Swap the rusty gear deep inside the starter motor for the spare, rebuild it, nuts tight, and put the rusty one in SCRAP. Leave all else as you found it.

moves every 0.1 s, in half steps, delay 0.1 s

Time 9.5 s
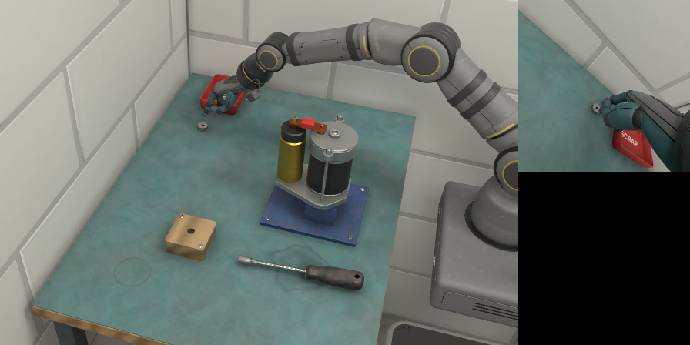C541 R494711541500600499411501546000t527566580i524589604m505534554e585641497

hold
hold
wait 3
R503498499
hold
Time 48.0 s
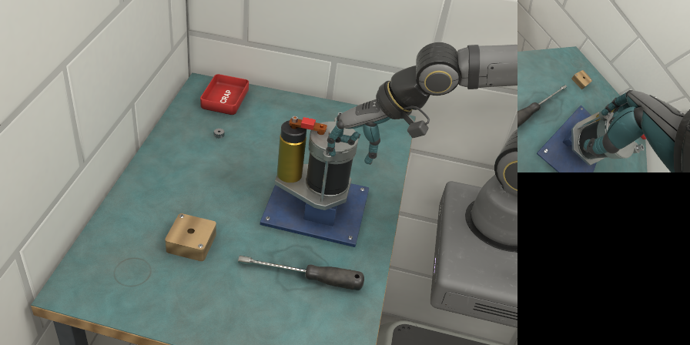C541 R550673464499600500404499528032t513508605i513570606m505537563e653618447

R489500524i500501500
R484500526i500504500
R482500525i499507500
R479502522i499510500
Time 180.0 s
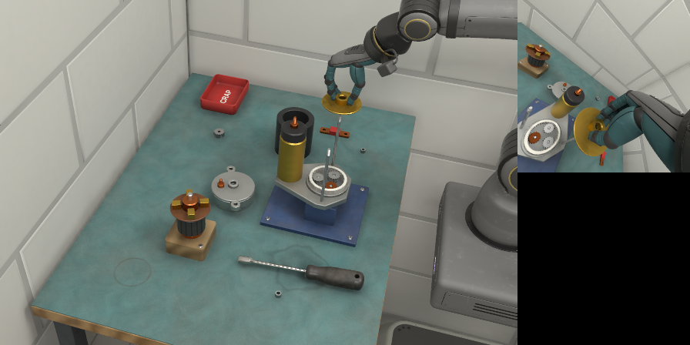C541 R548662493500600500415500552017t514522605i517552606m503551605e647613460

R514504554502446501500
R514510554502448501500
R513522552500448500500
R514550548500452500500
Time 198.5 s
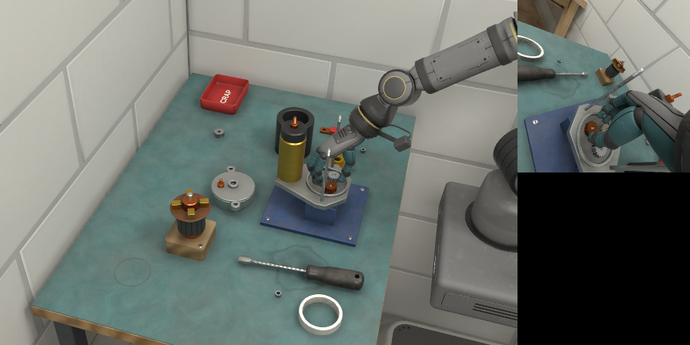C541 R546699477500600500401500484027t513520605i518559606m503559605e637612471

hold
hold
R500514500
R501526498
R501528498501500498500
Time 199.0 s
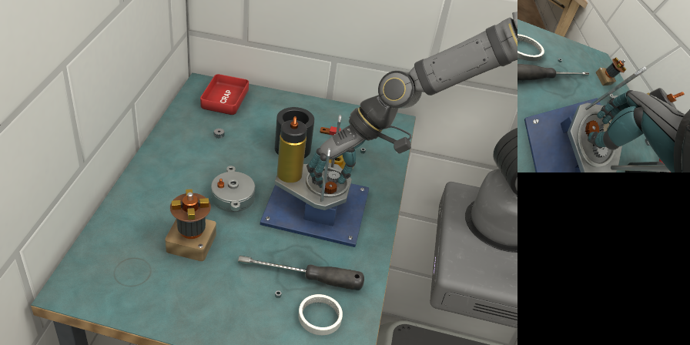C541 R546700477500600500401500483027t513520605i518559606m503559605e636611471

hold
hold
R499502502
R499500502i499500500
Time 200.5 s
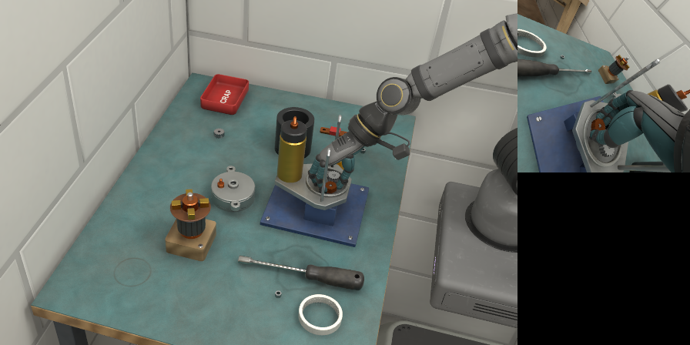C541 R546703477501600500401501483017t512524605i518554605m503554605e634611471

hold
hold
R499488502
R497474501
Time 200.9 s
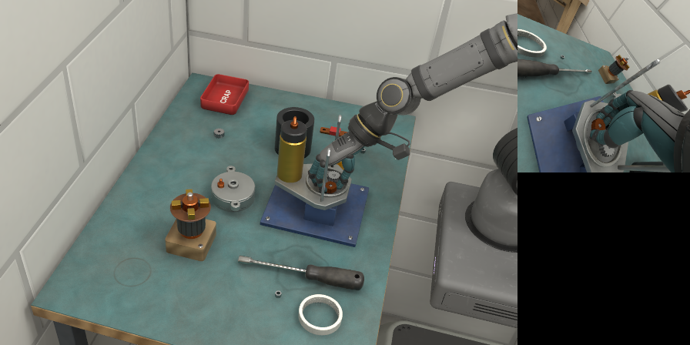C541 R546703477501600500401501483018t512524604i518554605m503555605e634611471

R497448501
R497424501
R499394502
R497372503
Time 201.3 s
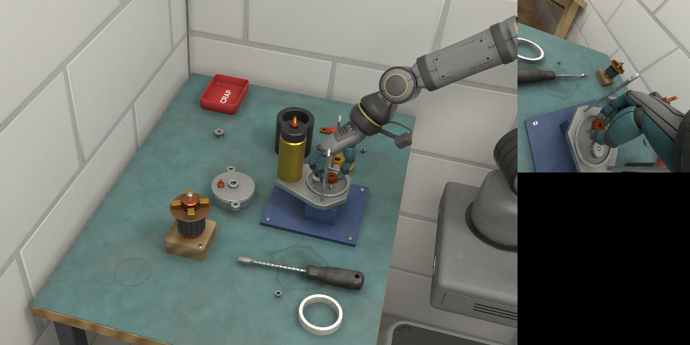C541 R546695477500600500401500483018t512524604i518554605m503555605e638612470

R485364518500496500500
R468366535500494500500
R448376558500490500500t502511497i500492498
R432390573498488499500t502513496i500491497
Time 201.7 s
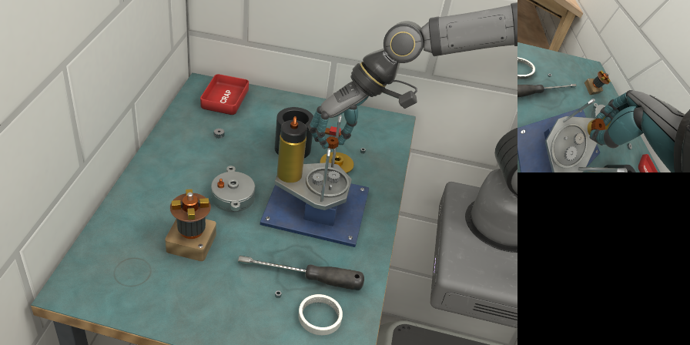C541 R543674479500600500402500481018t512524604i518554605m503555605e643612469

R421416584498486499500t502514496i499490497m500496499
R417448589500486500500
R415496590499484502500
R417542589499486502500
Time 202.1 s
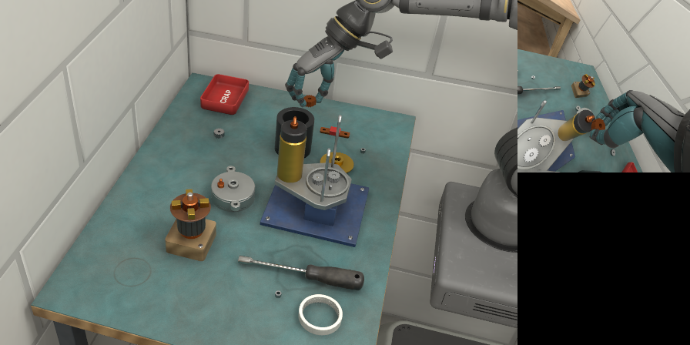C541 R532662492501600499403501474017t513524604i517554605m503555605e630611470

R425584581499486502500
R432612573500488500500
R441628565500490500500
R445636561500490500500
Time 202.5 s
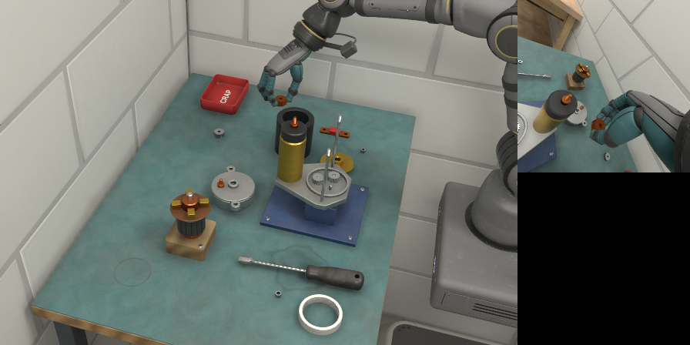C541 R520674504501600499406501467017t513524604i517554605m503554605e610615473

R448638558499492502500
R449638556499492502500
R449640556499492502500
R452638553499492502500
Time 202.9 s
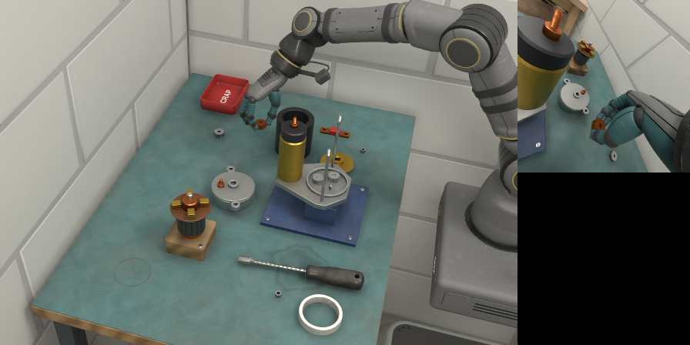C541 R512695513501600498407501462017t513524604i517554605m503554605e595624480

R458628544500492500500
R468614535
R481586523502496501500
R491560512
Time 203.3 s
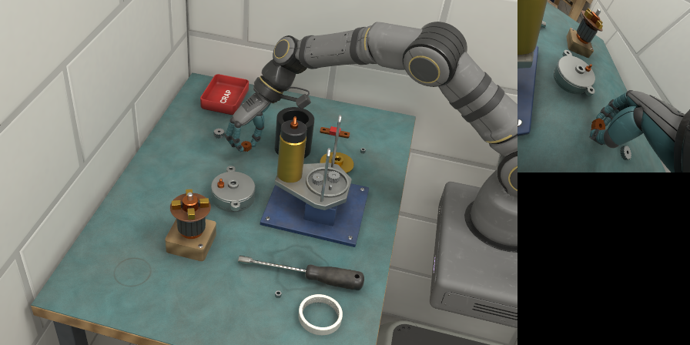C541 R505715520502600498409501459017t513524604i517554605m503554605e584637488

Rt502511497i500491498
R499514502t501509498i500493498m501497499
hold
hold
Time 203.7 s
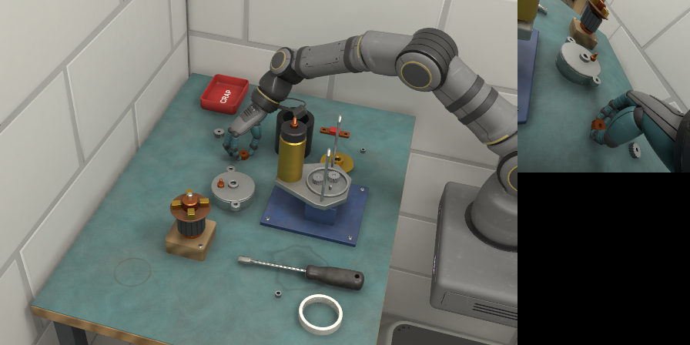C541 R504720521501600499409500458018t513524605i518554606m503554605e582641491

Rt501510497
Rt501512497i499492498
Rt501509497i500494498
Rt500503500i500498500m500499500
Rt500499500i500501500m500501500
Rt500499500i500502500m500502500
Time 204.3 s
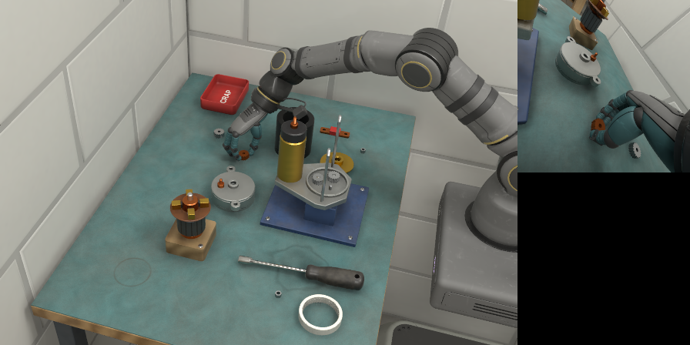C541 R504720521501600499409500458019t513523605i518554606m504555605e582641491

Rt500498500i500502500m500502500
Rt500498500i500503500m500503500
Rt500496500i500504500m500504500
Ri500505500m500504500
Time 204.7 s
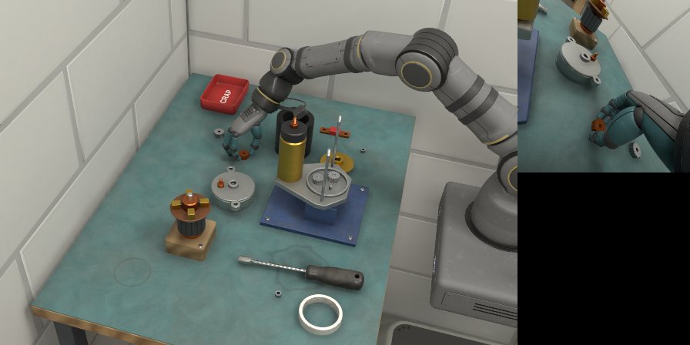C541 R505720521501600499409500458022t512521605i518556605m504557605e582641491

Rt501496500
Rt501497500i500503500m500502500
hold
Rt500498500i500502500
hold
Rt500503499i499500500
R500496500t500509499i500496500m500498500
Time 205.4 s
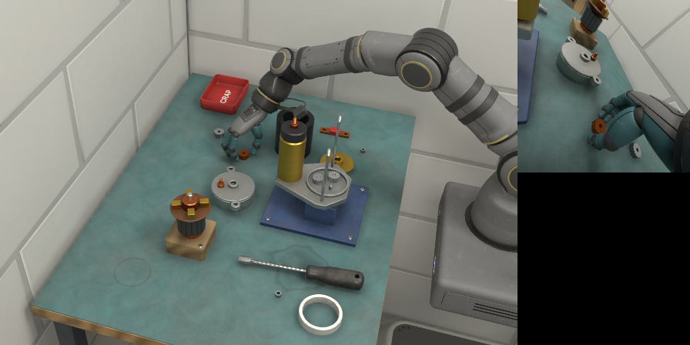C541 R505720520501600499409500458030t513517604i518560605m504560605e582641491

R499474502t501514497i500492498m500496499
R496450505500502500500t501513497i500492498
R487438518500512500500t500495501i500502501m500500501
R475446533500524500500t499491502m500502501
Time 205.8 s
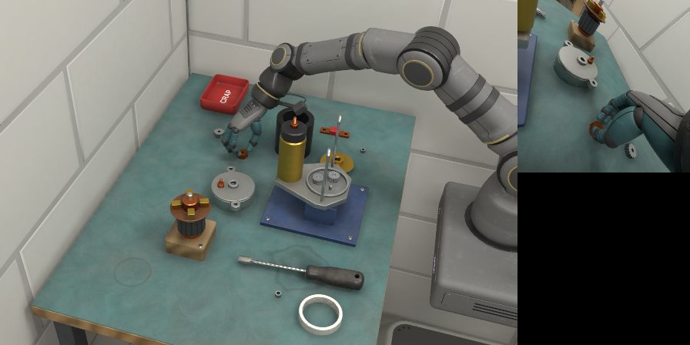C541 R504716521501600499409500459013t514530602i518553604m504557604e583640490

R461468552502536501500
R451488563502544501500i500502500
R443502571502550501500
R443512571502550501500
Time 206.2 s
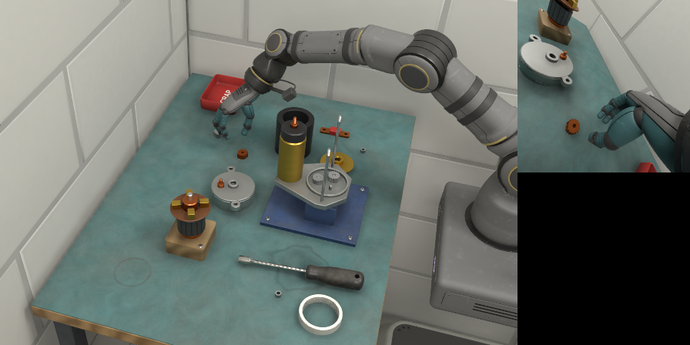C541 R498711528501600499403501476026t513520604i518559606m503559605e582642490

R452522559503542503500
R464532544503530503500
R479528526501518503500
hold
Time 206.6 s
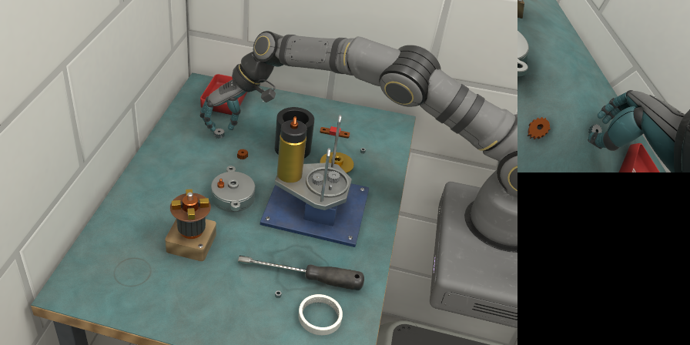C541 R491715537500600500400500498027t513519604i518559605m503559605e577651493

hold
hold
hold
hold
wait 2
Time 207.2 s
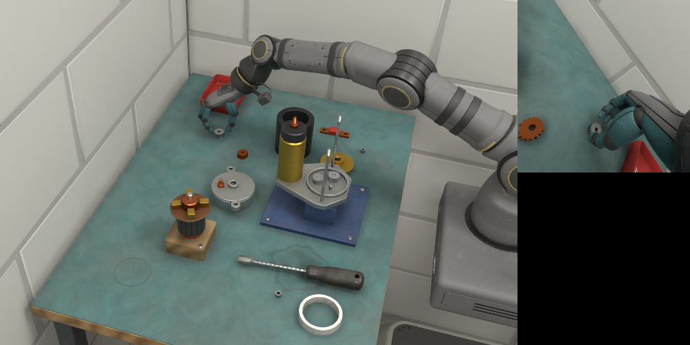C541 R490716538500600500400500500027t513519604i518559605m503559605e577653494

R503498499
hold
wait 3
R500508506
R498516510
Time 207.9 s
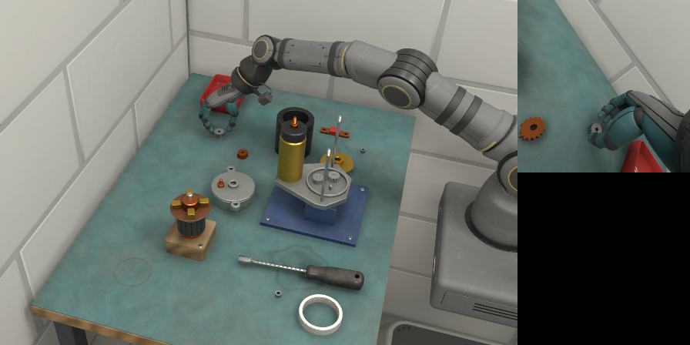C541 R491716538500600500400500500027t513519604i518559605m504559605e577653493

R498522510
R498522506
R499516502
hold
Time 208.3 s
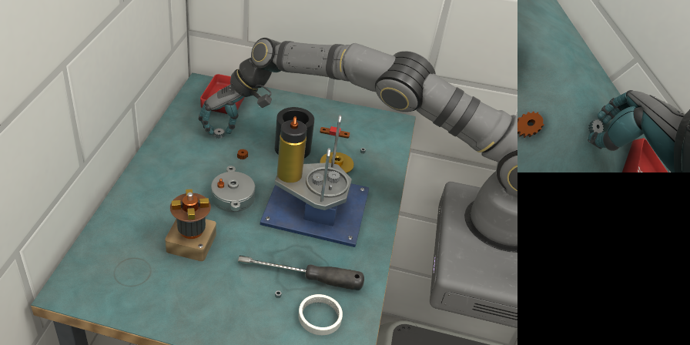C541 R490719539500600500400500500027t513519604i518559605m503559605e576655495

hold
hold
hold
Rt500503500i500497500m500497500
R500498500t500506500i500495500m500495500
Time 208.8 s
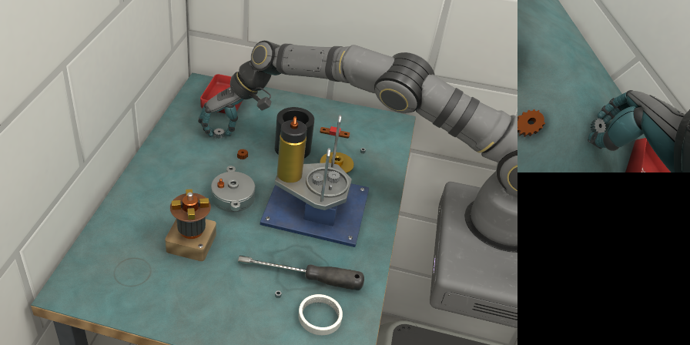C541 R490720539500600500400500500027t513519604i518559605m503559605e576656495

Rm500495500
Rt500505500i500495500m500495500
Rt500502500i500498500m500499500
Rt501507498i500496499m500498499
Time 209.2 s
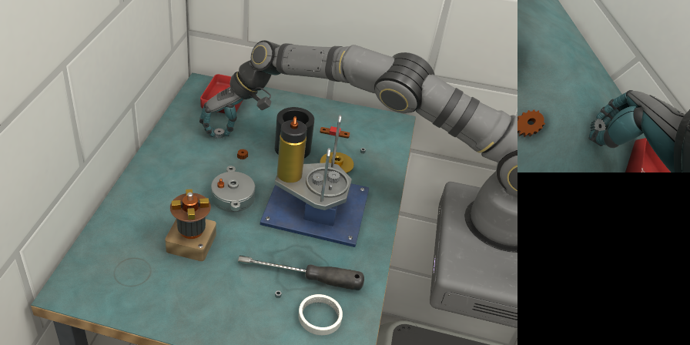C541 R490720539500600500400500500020t513523605i518555606m503555606e576656495

Rt501513496i500493497m500497498
Rt501514495i499492497m500496498
Rt501514496i499491497m500494498
hold
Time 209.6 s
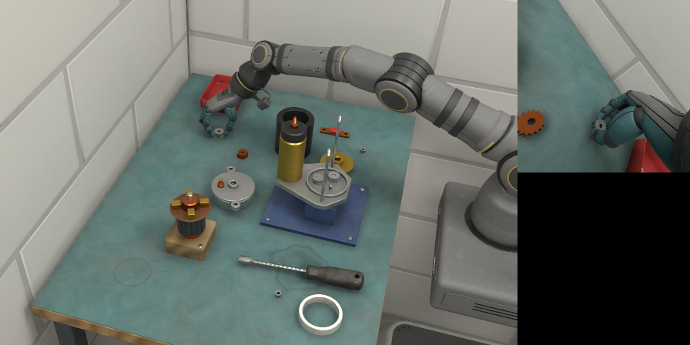C541 R490720539500600500400500500018t513525604i518554605m503555605e576656495

hold
R503470499
R507440494e504470482
R522410476
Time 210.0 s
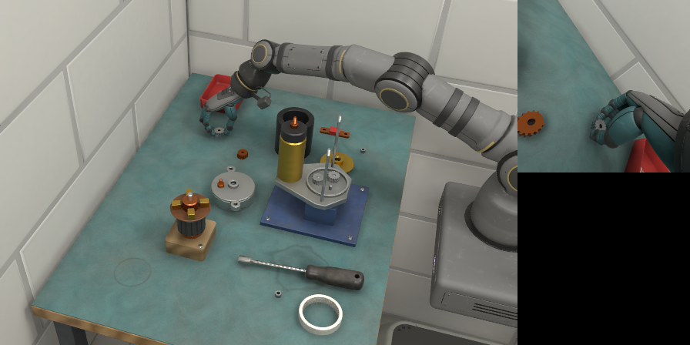C541 R490719539500600500400500500017t513524604i517554605m503555605e576655495

R540394457500498500500
R558388436500496500500
R569388424500494500500
R576390417500492500500
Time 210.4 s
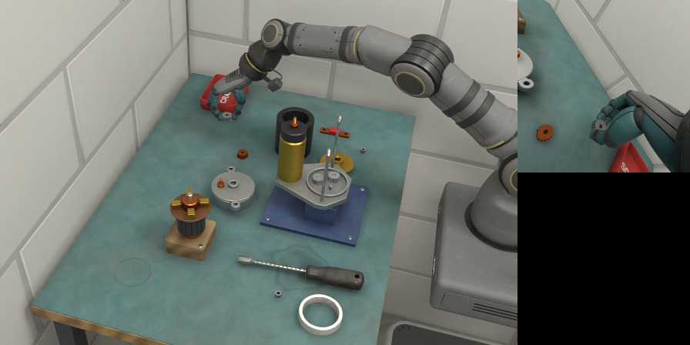C541 R496703533499600500400499499017t513524604i517554605m503555605e580642488

R579392414500492500500
R580392413500492500500
R580394413
R579392414498492499500
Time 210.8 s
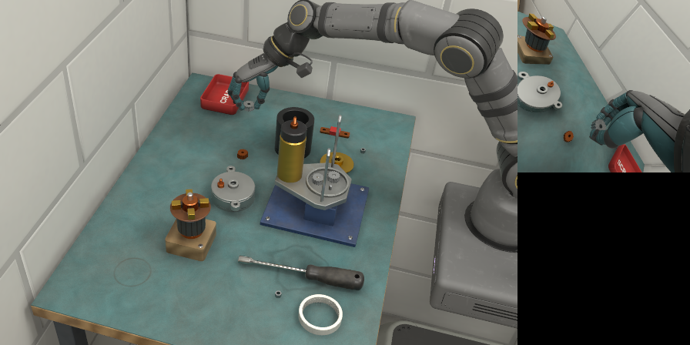C541 R508686519499600501400499495017t513524604i517554605m503555605e593625478

R577392414
R579392414499492497500
R577396414501492498500
R576414417501492498500
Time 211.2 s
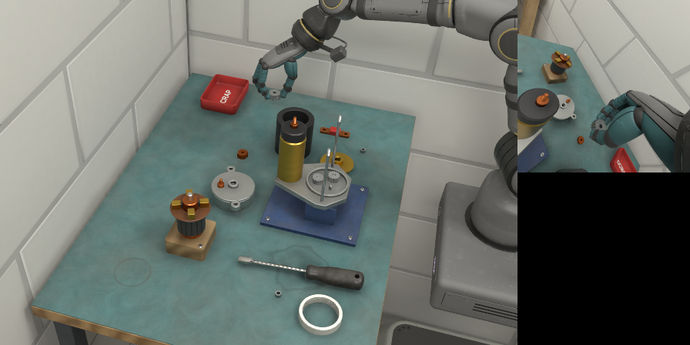C541 R520669506499600500400499491017t513524604i517554605m503555605e611615471

R575438419500494500500
R579480414500494500500
R583520410500492500500
R585554406500492500500
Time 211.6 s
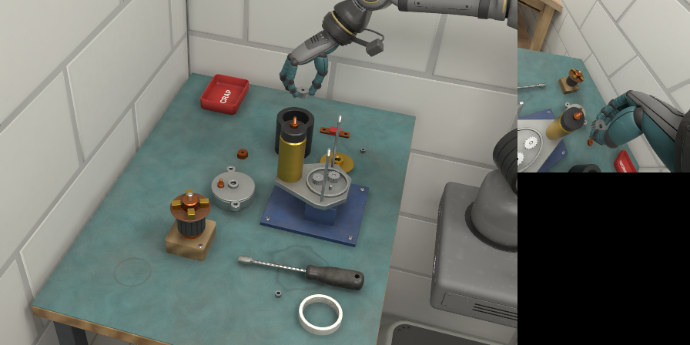C541 R532661493498600501401498488017t513524604i517554605m503555605e629612471

R581578409500492500500
R567596425
R548614447498496499500
R528628472
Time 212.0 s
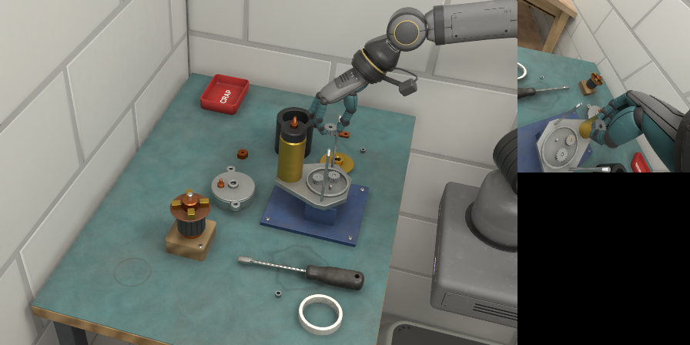C541 R544673479498600501401498485017t513524604i517554605m503555605e645613472

R514636486
R506622496501498498500
R502598501
R501562503t500513496
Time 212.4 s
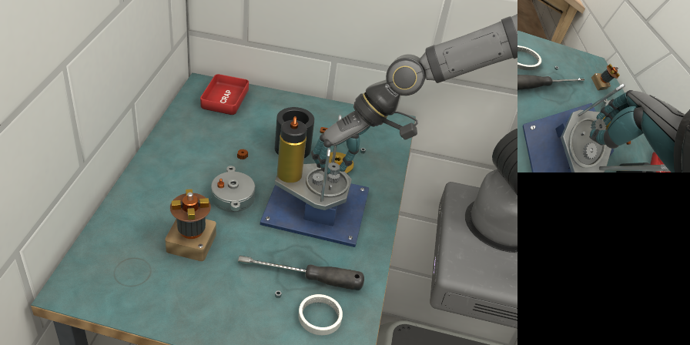C541 R546693476498600500401498483017t513524604i517554605m503555605e643613473

hold
hold
hold
hold
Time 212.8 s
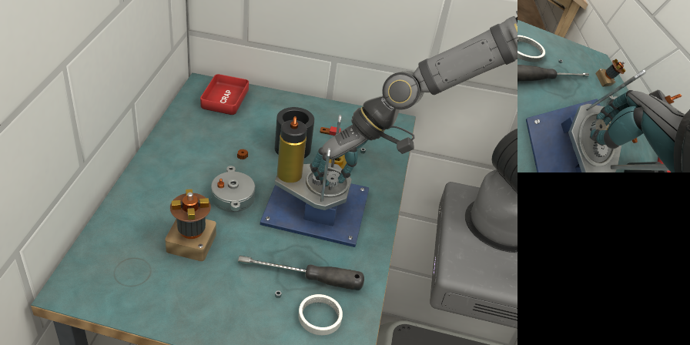C541 R547699476499600501401499483017t512524604i517554605m503555605e639612474

hold
hold
hold
R497500501
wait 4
R497500501502500501500
R496502500
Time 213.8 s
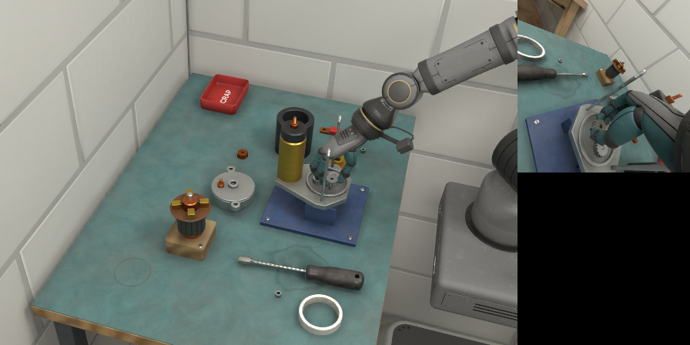C541 R546699476499600501401499483017t512524604i517554605m503555605e639612474

R497506501
R498510499
R500512500
R500512500
